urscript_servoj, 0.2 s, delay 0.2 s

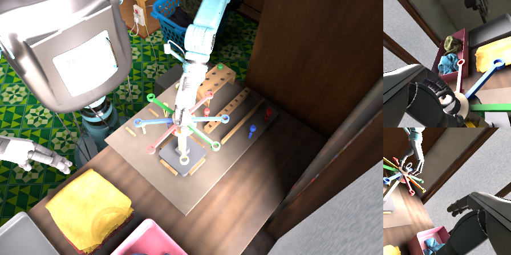R joints 58 86 -32 124 101 -50 -3, 447 -282 353, 26 22 -94, 72 61 34, 96, tips 15 -12 123, 21 106 124, 4 106 125. L joints 110 40 -99 101 98 -49 11, 512 82 276, -5 -7 -100, -62 78 -2, 44, tips 16 -17 124, 21 -75 125, 4 -77 125. Torso joints 320. Base. Camera 879 -238 991, -37 37 -85, 68 73 2
servoj([1.0090, 1.5029, -0.5670, 2.1650, 1.7617, -0.8728, -0.0473]) # right
rq_move(0) # right
set_thumb([0.015, -0.012, 0.123]) # right
set_index([0.021, 0.106, 0.124]) # right
set_middle([0.004, 0.106, 0.125]) # right
servoj([1.9143, 0.7000, -1.7221, 1.7625, 1.7057, -0.8618, 0.1871]) # left
rq_move(139) # left
set_thumb([0.016, -0.017, 0.124]) # left
set_index([0.021, -0.075, 0.125]) # left
set_middle([0.004, -0.077, 0.125]) # left
set_torso([0.320])
set_base([0.000, 0.000, 0.0000])

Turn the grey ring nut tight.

servoj([1.0102, 1.5004, -0.5668, 2.1659, 1.7583, -0.8751, -0.0441]) # right
servoj([1.9942, 0.4928, -1.7408, 1.5558, 1.7788, -1.1363, 0.1422]) # left
rq_move(122) # left
set_thumb([0.015, -0.014, 0.124]) # left
set_index([0.021, -0.079, 0.125]) # left
set_middle([0.004, -0.079, 0.125]) # left
